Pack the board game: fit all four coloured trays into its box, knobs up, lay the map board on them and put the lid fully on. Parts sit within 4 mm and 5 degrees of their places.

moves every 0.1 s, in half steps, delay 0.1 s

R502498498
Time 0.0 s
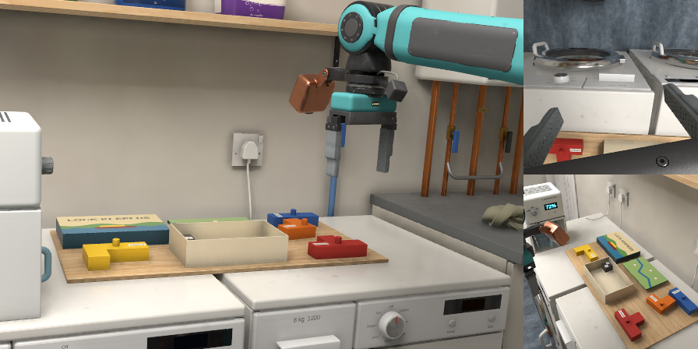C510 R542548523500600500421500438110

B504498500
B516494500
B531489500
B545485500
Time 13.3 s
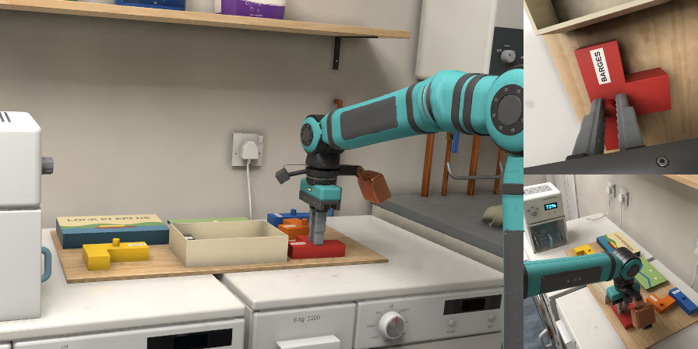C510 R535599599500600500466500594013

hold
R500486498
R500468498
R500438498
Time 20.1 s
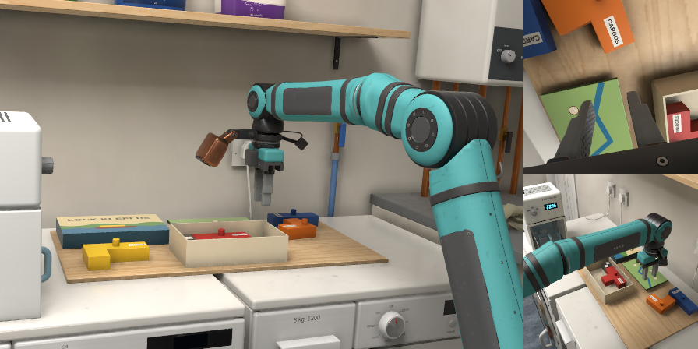C510 R507587634499600499537499407036

R585510621
R578514612
R570516599
R551518573
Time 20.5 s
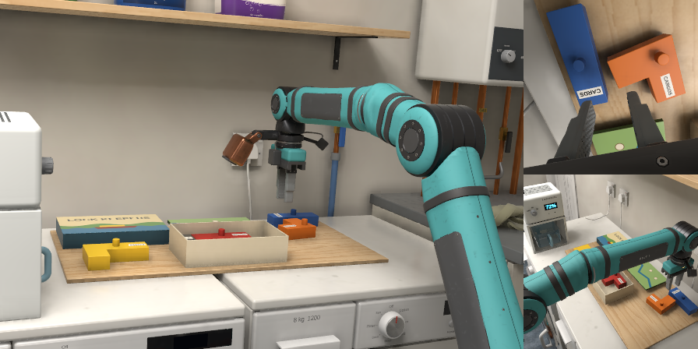C510 R521589654499600499537499407036

R534516546
R517510522
hold
hold
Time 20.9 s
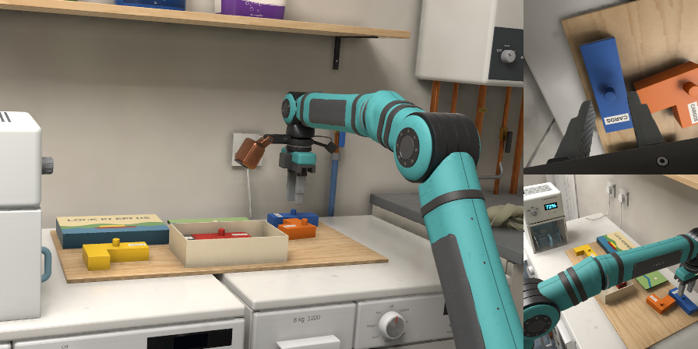C510 R526591662499600499537499407036

R500500498
hold
R500498498
hold
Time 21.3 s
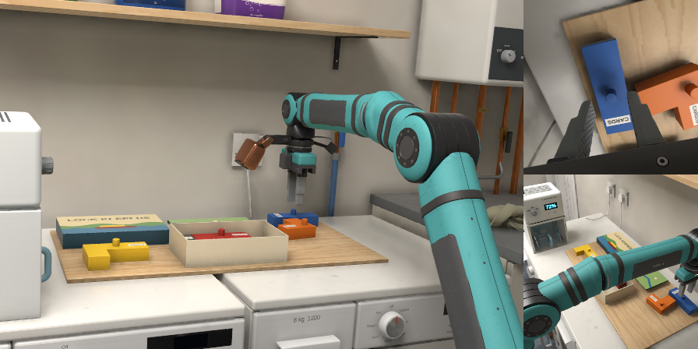C510 R527592662500600499537500407036

hold
R498496496
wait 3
R500496496
hold
hold
R500504498
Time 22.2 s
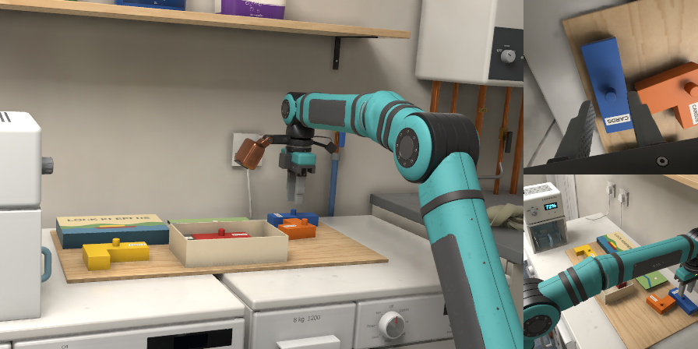C510 R526592662500600499537500407036

R500514498502500500500
R500526498
R498532496
R498530496
